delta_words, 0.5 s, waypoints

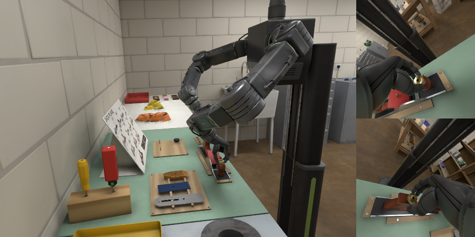R 130 370 1134, -1 100 0, 93 1 -36, 32, tips 13 17 104, 20 61 105, 5 61 106, -8 34 55, -18 33 50. L 163 431 890, -1 100 1, -96 0 -29, 19, tips 13 -23 104, 20 -54 105, 5 -55 105, -8 -35 48, -18 -34 44. Base. Camera 1357, -1 27 96, 100 3 0

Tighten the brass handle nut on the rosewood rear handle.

R up 1 ccw 13t500501500i500500500m500500500r500500500l500500500 L up 2 near 1 cw 12 close 15t501488497i499505498m500504498r500499499l500499499 B500500500
